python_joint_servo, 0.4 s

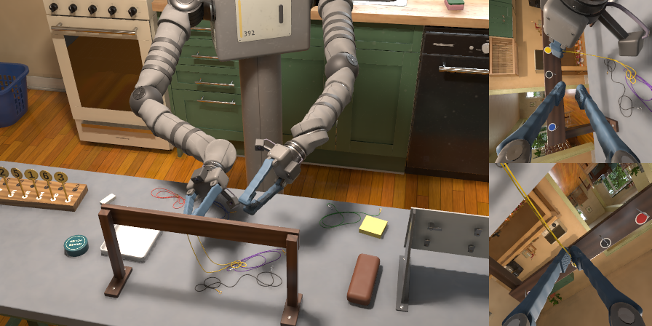R joints 58 31 -66 73 -7 -72 -38, 834 -337 1010, 91 -42 -3, 38 78 50, 1. L joints 69 -7 -58 36 99 -30 49, 808 -194 1013, 57 -76 -31, -12 30 -95, 20. Camera 1907 -356 1965, -79 12 -60, 18 98 -5
right.servo_j([1.007, 0.546, -1.157, 1.267, -0.126, -1.251, -0.655])
right.gripper.move(0.001)
left.servo_j([1.205, -0.116, -1.010, 0.625, 1.729, -0.522, 0.856])
left.gripper.move(0.020)

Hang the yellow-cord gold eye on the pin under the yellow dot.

right.gripper.move(0.016)
